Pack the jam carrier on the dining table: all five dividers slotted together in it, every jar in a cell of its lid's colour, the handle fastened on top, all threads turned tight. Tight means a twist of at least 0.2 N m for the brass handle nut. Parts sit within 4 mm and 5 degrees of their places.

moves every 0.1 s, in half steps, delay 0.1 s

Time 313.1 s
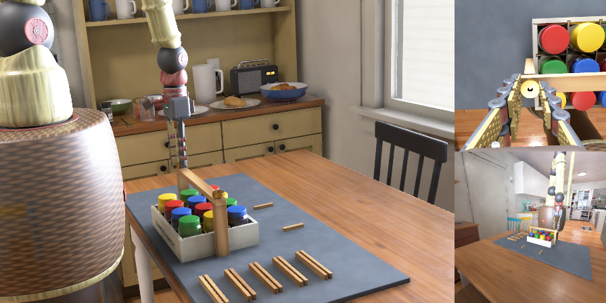C515 R462603624499600499530499404024e438435597

R502496498500554498500
R502496498500540498500
R502496498500538498500
R502496498500538498500
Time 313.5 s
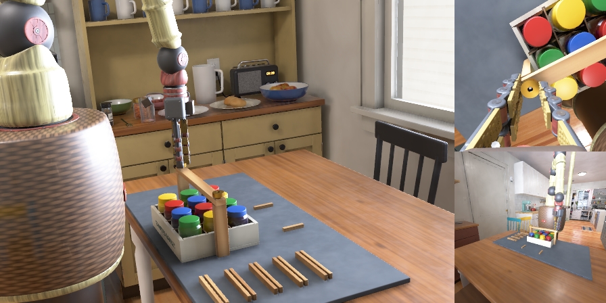C515 R462603624499600499491499400024e438435596

R502496498498538498500
R502496498498538498500
R502496498500536498500
R502496498500536498500
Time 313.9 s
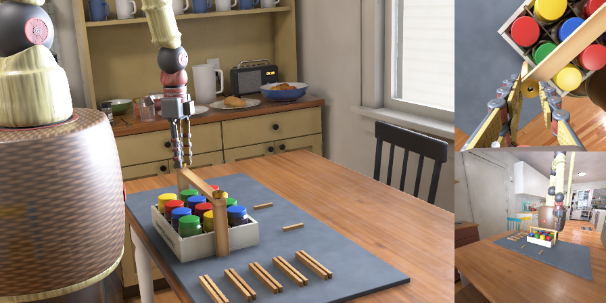C515 R462603624499600499464499407024e438435596

R500496498500538498500
R500496498500538498500
R500496498500538498500
R500496498500538498500
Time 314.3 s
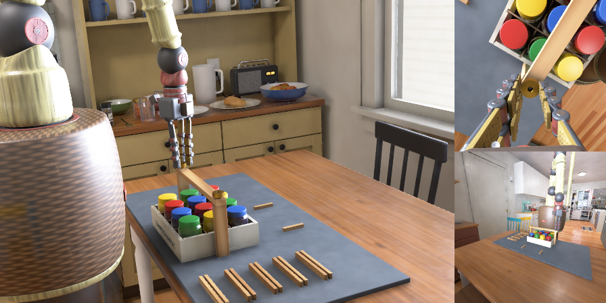C515 R462603624499600499441499420024e438435596

R500496498500536498500
R501496496500528498500
R498496498500496500500
hold
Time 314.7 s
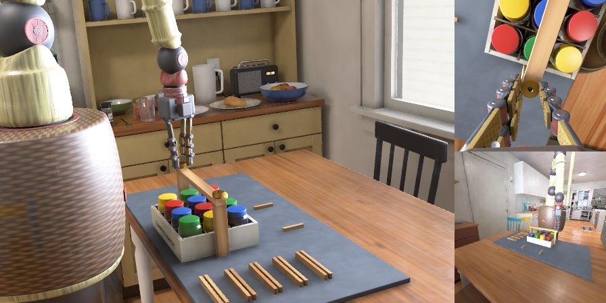C515 R462603624499600500425499433024e438435596

hold
hold
hold
R498496498500508500500
R498496498500520500500
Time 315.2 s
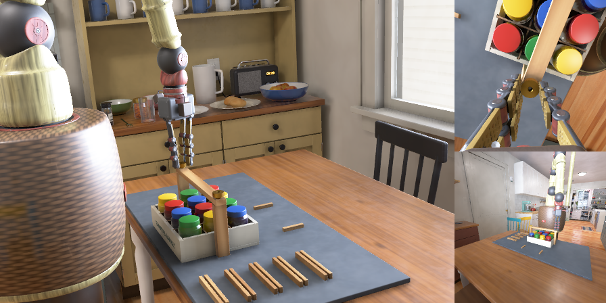C515 R462603624499600499429499430024e438435596

R498496498500528500500
R498496498500528500500
R499496496500520500500
hold
